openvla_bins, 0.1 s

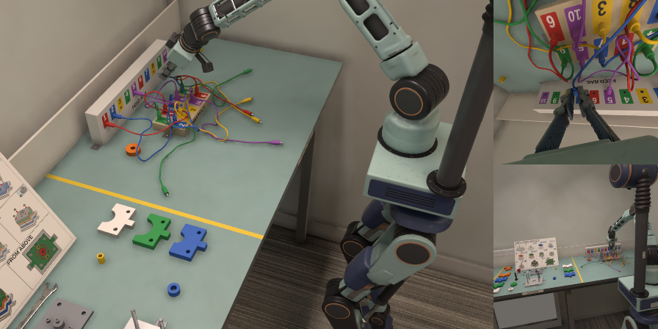R -243 -277 1625, -48 30 82, -36 79 -50, 10. Base. Camera 1928, 0 -74 -68

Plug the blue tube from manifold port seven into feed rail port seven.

123 129 132 128 128 128 0 128 128 128
